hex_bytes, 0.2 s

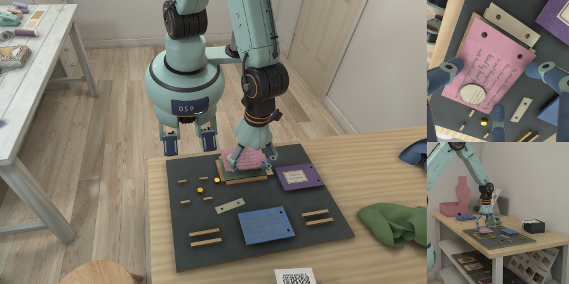R 117 543 459, 0 100 0, 20 0 -98, 81, tips 0 -55 147, 39 24 146, -38 23 146. Base. Camera 615, 3 72 69, 100 -4 0

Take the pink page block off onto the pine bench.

8AD8DE7FF80080080088F800800800800800800800800800800800800
